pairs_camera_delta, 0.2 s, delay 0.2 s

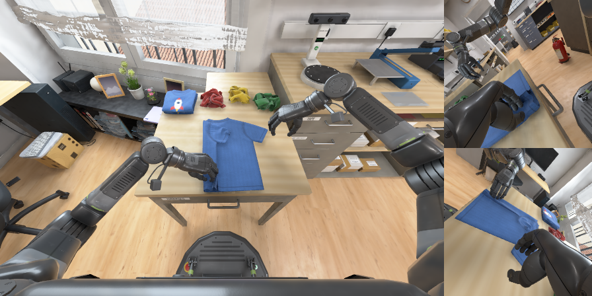R 235 -60 595, -1 60 80, -99 -13 9, 45, tips 15 17 124, 21 77 125, 4 77 125, -12 77 122, -28 79 109. L -55 115 569, 23 58 78, -97 14 18, 8, tips 15 -37 123, 21 -60 125, 4 -61 125, -12 -60 122, -28 -61 109. Base. Head 0 49. Camera 1325, 0 -59 -80

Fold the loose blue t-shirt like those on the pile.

R: position x=+0 y=+0 z=+0 grip=-1 thumb thumb_x=+0 thumb_y=+0 thumb_z=+0 index index_x=+0 index_y=+0 index_z=+0 middle middle_x=+0 middle_y=+0 middle_z=+0 ring ring_x=+0 ring_y=+0 ring_z=+0 little little_x=+0 little_y=+0 little_z=+0 | L: position x=+6 y=+1 z=+1 rotation rx=+0.0 ry=-3.1 rz=+2.3 grip=+23 thumb thumb_x=+0 thumb_y=+18 thumb_z=+1 index index_x=+0 index_y=-7 index_z=+0 middle middle_x=+0 middle_y=-7 middle_z=+0 ring ring_x=+0 ring_y=-9 ring_z=+0 little little_x=+0 little_y=-9 little_z=+0 | base forward=+0 left=+0 turn_left=+0.0
